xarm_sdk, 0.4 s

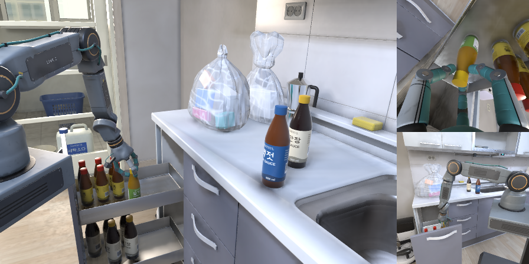R 624 11 686, 28 -23 -93, 57 82 -3, 28, tips 0 -24 147, 18 10 146, -19 10 146. Camera -356 -629 1285, 89 31 -34, 34 -94 1
arm.set_servo_cartesian([623.7, 10.7, 686.3, -178.0, 21.5, 146.0])
arm.set_gripper_position(168)
arm.move_thumb(0.0, -24.1, 146.8)
arm.move_index(18.3, 9.8, 145.9)
arm.move_middle(-18.8, 10.1, 145.9)

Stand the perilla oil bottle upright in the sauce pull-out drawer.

arm.set_servo_cartesian([613.9, 18.6, 728.0, -178.0, 21.5, 146.0])
arm.set_gripper_position(538)
arm.move_thumb(0.0, -52.9, 146.4)
arm.move_index(45.9, 26.4, 146.5)
arm.move_middle(-45.9, 25.7, 145.9)
